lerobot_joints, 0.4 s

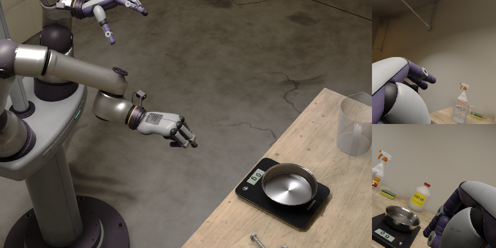R joints -15 26 99 46 -29 -49, 667 -189 154, 63 8 -77, 77 -15 62, 0, tips 24 49 88, 22 52 137, 6 36 99, -11 31 89. L joints -66 -6 138 77 -78 -19, 358 101 283, 84 -36 -41, -54 -66 -53, 106, tips 17 12 136, 28 -115 137, 6 -116 138, -18 -116 134. Camera 1087 -1272 1342, -27 67 -69, 94 35 -3
{"right_j1.pos": -14.6, "right_j2.pos": 25.5, "right_j3.pos": 99.1, "right_j4.pos": 46.1, "right_j5.pos": -29.0, "right_j6.pos": -48.9, "right_grip.pos": 0, "right_thumb_x.pos": 23.7, "right_thumb_y.pos": 48.8, "right_thumb_z.pos": 88.5, "right_index_x.pos": 22.4, "right_index_y.pos": 51.6, "right_index_z.pos": 136.9, "right_middle_x.pos": 5.5, "right_middle_y.pos": 36.3, "right_middle_z.pos": 98.6, "right_ring_x.pos": -10.9, "right_ring_y.pos": 30.9, "right_ring_z.pos": 88.5, "left_j1.pos": -66.2, "left_j2.pos": -6.2, "left_j3.pos": 137.7, "left_j4.pos": 76.8, "left_j5.pos": -78.1, "left_j6.pos": -18.5, "left_grip.pos": 100, "left_thumb_x.pos": 16.5, "left_thumb_y.pos": 12.1, "left_thumb_z.pos": 135.8, "left_index_x.pos": 28.4, "left_index_y.pos": -114.9, "left_index_z.pos": 137.3, "left_middle_x.pos": 5.5, "left_middle_y.pos": -115.6, "left_middle_z.pos": 137.8, "left_ring_x.pos": -17.6, "left_ring_y.pos": -116.1, "left_ring_z.pos": 133.8}

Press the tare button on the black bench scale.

{"right_j1.pos": -15.0, "right_j2.pos": 23.7, "right_j3.pos": 101.1, "right_j4.pos": 47.0, "right_j5.pos": -29.1, "right_j6.pos": -49.6, "right_grip.pos": 0, "right_thumb_x.pos": 23.3, "right_thumb_y.pos": 48.9, "right_thumb_z.pos": 88.4, "right_index_x.pos": 22.5, "right_index_y.pos": 51.1, "right_index_z.pos": 137.1, "right_middle_x.pos": 5.5, "right_middle_y.pos": 36.2, "right_middle_z.pos": 98.6, "right_ring_x.pos": -11.0, "right_ring_y.pos": 30.3, "right_ring_z.pos": 88.6, "left_j1.pos": -66.3, "left_j2.pos": -6.1, "left_j3.pos": 137.7, "left_j4.pos": 76.9, "left_j5.pos": -78.2, "left_j6.pos": -18.5, "left_grip.pos": 100, "left_thumb_x.pos": 16.5, "left_thumb_y.pos": 12.1, "left_thumb_z.pos": 135.8, "left_index_x.pos": 28.4, "left_index_y.pos": -114.9, "left_index_z.pos": 137.3, "left_middle_x.pos": 5.5, "left_middle_y.pos": -115.6, "left_middle_z.pos": 137.8, "left_ring_x.pos": -17.6, "left_ring_y.pos": -116.1, "left_ring_z.pos": 133.8}
